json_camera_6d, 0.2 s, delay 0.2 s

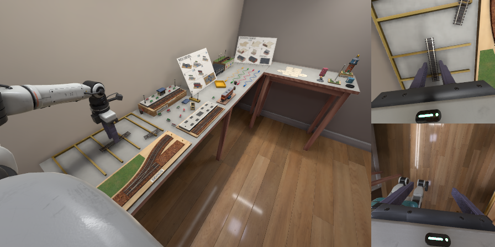R 385 159 87, 0 78 63, 80 38 -47, 128. L -351 71 740, 0 78 63, 79 39 -47, 38. Base. Head 37 39. Camera 555, 0 -78 -63
{"right": {"position": [0.385, 0.159, 0.087], "rotation": [0.605, -0.501, 0.619, 0.796, 0.380, -0.470], "gripper": 0.128}, "left": {"position": [-0.351, 0.071, 0.740], "rotation": [0.611, -0.496, 0.617, 0.792, 0.385, -0.474], "gripper": 0.038}, "base": [0.000, 0.000, 0.000], "head": [0.649, 0.680]}

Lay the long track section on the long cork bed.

{"right": {"position": [0.385, 0.159, 0.087], "rotation": [0.605, -0.501, 0.619, 0.796, 0.380, -0.470], "gripper": 0.128}, "left": {"position": [-0.351, 0.075, 0.743], "rotation": [0.611, -0.499, 0.615, 0.792, 0.386, -0.473], "gripper": 0.038}, "base": [0.000, 0.000, 0.000], "head": [0.648, 0.679]}
